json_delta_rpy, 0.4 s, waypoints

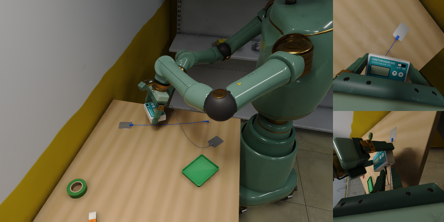R 527 226 74, 24 82 -52, 41 -57 -71, 17. L 568 308 61, 28 20 -94, 57 -82 0, 100. Camera 323 1015 720, 18 -73 -66, -97 -24 -1

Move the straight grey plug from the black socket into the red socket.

{"right": {"position": {"x": 0.2, "y": 2.7, "z": -2.1}}, "left": {"position": {"x": -0.2, "y": -11.7, "z": -8.8}, "rotation": {"roll": -0.1, "pitch": 0.0, "yaw": -0.1}, "grip": 0.78}}
